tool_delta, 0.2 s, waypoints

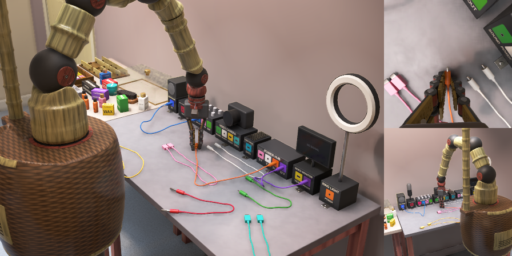R 18 878 1711, 0 100 0, 100 0 -6, 11. Base. Camera 1697, 0 43 90, 100 0 0

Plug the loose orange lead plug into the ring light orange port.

R499501484500500500489
